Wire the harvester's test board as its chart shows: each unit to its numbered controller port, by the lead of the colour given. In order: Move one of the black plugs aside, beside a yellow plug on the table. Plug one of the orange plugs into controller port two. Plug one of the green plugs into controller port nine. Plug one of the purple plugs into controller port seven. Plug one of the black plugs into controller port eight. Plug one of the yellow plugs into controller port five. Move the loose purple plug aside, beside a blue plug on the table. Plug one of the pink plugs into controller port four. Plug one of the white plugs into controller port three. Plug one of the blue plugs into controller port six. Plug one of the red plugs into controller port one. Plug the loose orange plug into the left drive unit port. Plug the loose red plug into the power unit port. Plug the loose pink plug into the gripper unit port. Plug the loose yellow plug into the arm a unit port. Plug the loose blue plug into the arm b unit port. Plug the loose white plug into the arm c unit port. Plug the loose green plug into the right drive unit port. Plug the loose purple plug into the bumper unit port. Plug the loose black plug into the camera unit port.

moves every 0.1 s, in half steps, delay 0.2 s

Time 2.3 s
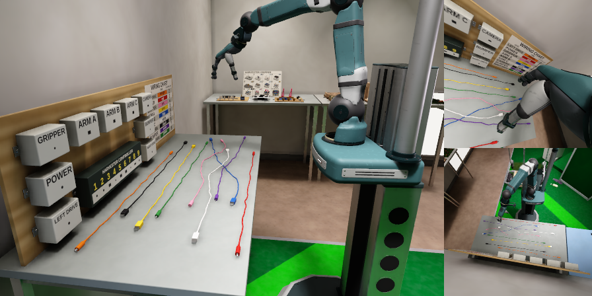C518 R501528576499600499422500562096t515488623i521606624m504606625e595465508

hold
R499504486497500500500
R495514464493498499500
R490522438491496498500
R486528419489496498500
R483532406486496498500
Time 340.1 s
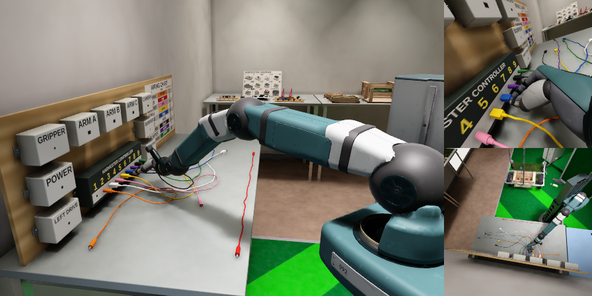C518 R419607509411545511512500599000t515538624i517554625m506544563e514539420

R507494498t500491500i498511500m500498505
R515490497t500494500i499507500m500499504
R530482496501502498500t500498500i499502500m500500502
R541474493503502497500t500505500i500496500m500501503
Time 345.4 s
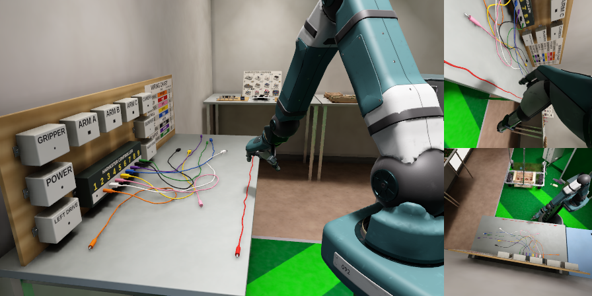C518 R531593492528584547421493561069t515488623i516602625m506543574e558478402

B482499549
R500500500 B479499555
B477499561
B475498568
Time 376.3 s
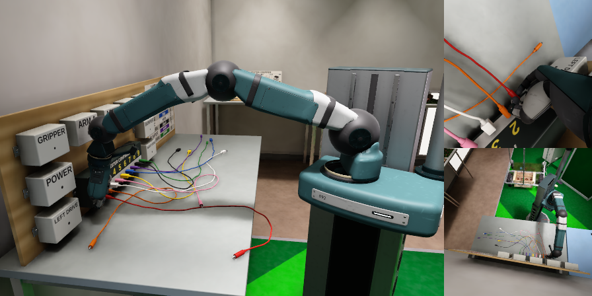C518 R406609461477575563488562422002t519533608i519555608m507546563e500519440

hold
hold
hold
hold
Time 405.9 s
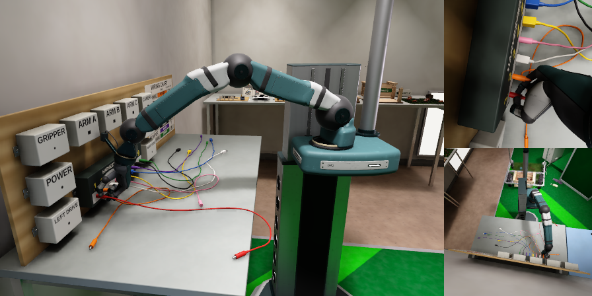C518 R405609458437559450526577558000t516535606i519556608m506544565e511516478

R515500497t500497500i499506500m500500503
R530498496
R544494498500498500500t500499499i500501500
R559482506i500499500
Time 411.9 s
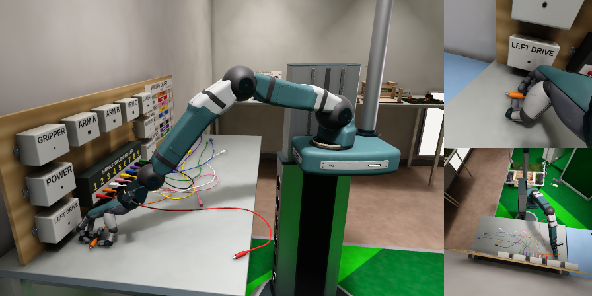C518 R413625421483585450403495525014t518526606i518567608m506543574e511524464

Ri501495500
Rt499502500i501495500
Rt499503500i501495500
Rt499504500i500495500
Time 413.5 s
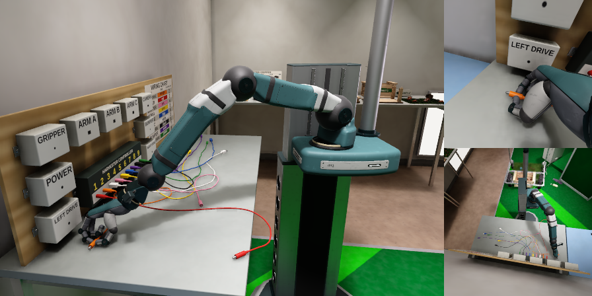C518 R412625421482585450403495525000t519534606i519556607m507543567e511524464

hold
R500494500m500501498
R500482500
R502460501498502499500i501496498
R502444501495506496500t500502499i501497499m500501500
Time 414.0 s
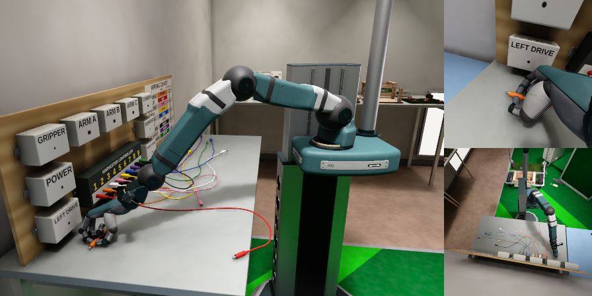C518 R412624421483585450403495525000t519534606i519556608m507544564e511523464

R503450503487514491500t499501499i500498499m500500501
R503468503481520486500m500500502
R503484503479522484500m500499503
R502494501479524484500t500501499
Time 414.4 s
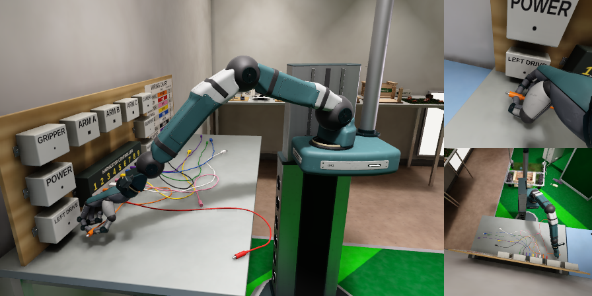C518 R413615421482583447405500531001t518534606i519556608m507545563e514516465

R502498501480524483500
R503498503480524483500
R504496501480526483500
R504498501479526484500
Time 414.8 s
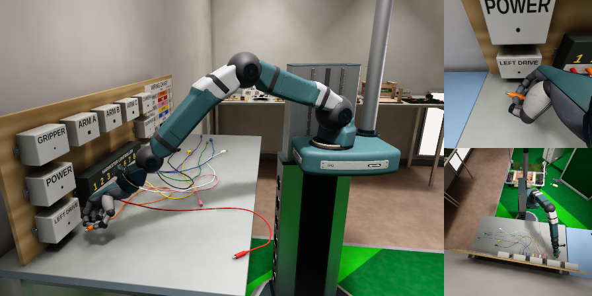C518 R413612421482576437412517545001t518534606i518556608m507544566e514515466

R504498501482526484500
R504498501482526484500
R504498501482526484500
R504500501482526484500
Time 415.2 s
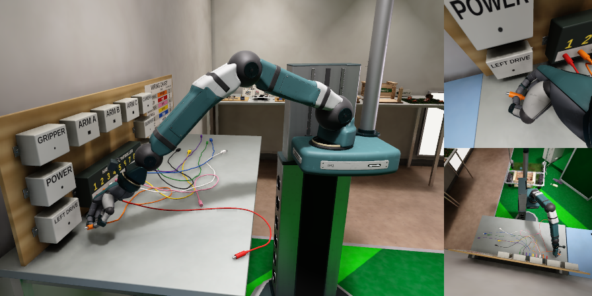C518 R414611421477567430427537558001t518534606i518556608m507544566e515513465

R504498501482526484500
R504498501482528484500
R504498501483528486500
R504496501485528484500
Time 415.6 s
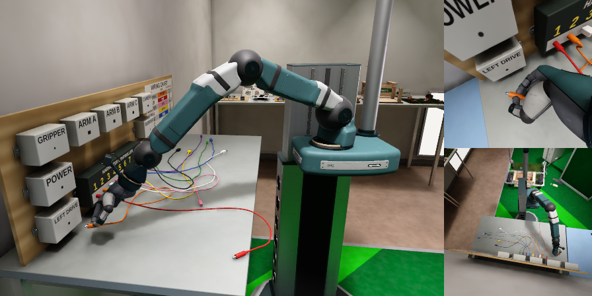C518 R415611421471561426443551564001t518534606i518557608m507544566e515513465

R506496500485528484500
R506496500485528484500
R504498498486528485500
R504496498486528485500
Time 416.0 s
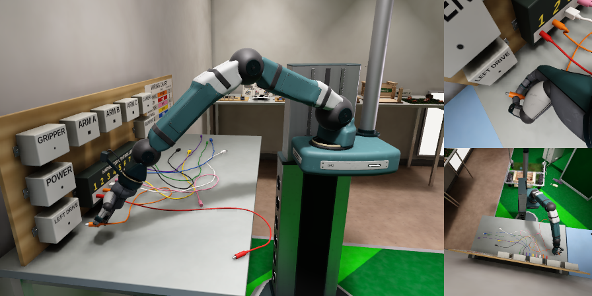C518 R415610421462555426464565567001t518534606i518557608m507544566e516512465

R506498500486530485500
R506496500486530485500
R505496497486530485500
R503498497488530487500
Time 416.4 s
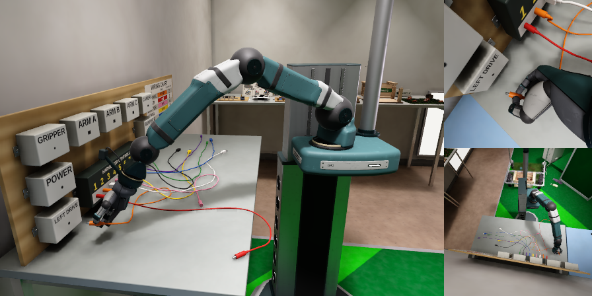C518 R416610421452552429486575565001t518534606i518557608m507544566e516512464

R492502501489530485500
R479506503491528487500
R462512504495520490500
R455518506498510496500
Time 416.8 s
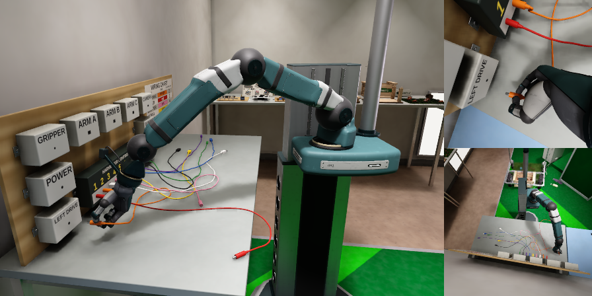C518 R416609421442551436508581558001t518534606i518557608m507544566e516513463

R469512505m500500501
R489504504t500502498i501496498
R499498502t500502499i501497499m500501499
Rt500501499m500501499
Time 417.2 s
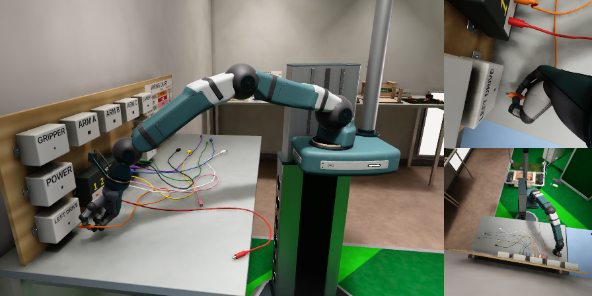C518 R408612422439553441517582555001t518534606i518557608m507544566e512522463

R497500500t500502499i501496498m500501500
R486496501496506502500t500505497i501494496
R473494503493512505500t500507496i501492495m500500499
R473496503m500500498
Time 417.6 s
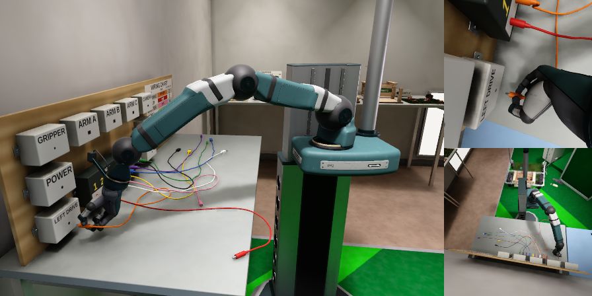C518 R407612423439552441517582555001t518534606i519556608m507545566e512523463

R480498501t500508496i501491496m500500497
R486500501501502498500
R489500504500502497500
R492500503t501509495i502491495
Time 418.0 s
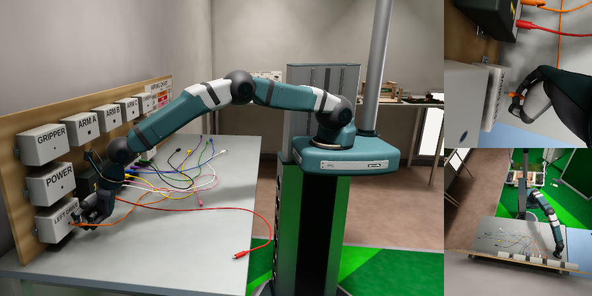C518 R402611423434549443518584551001t518534606i519556607m507545564e511527463

Rt502511494i502489494
Rt503513493i503487492
Rt503515492i503486491
Rt503516491i504484490
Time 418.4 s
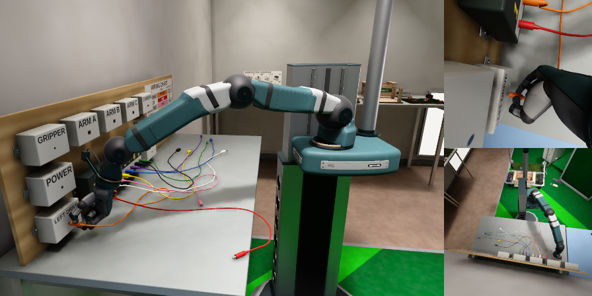C518 R401611423435550443520583551001t517534606i519556608m507545563e510529463

Rt503518490i504483489
R492500501500502497500
R487500499500504494500t503518489
R486500501501504493500
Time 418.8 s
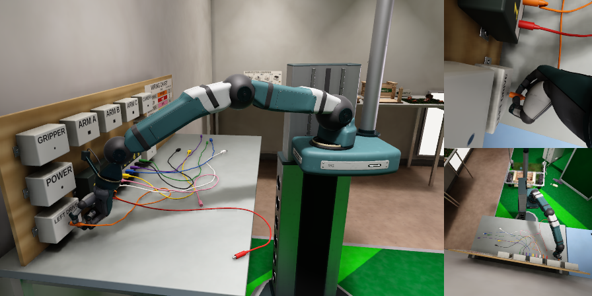C518 R401611423435550443519583551001t518534606i519555608m507545563e510529463

R486500501501506493500
R485500503498508496500
R485502503497510497500
R490500499
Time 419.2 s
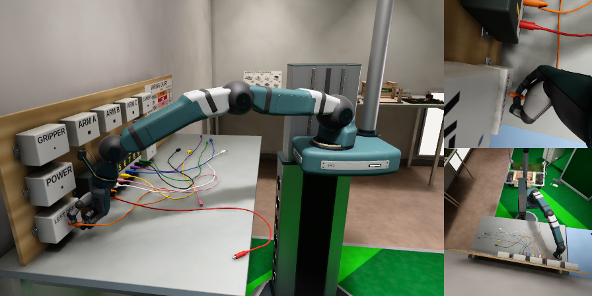C518 R400611423435553446525582551000t517535606i519556608m507545563e509534463

R490498496
R492502501500500500500
R492504503
hold
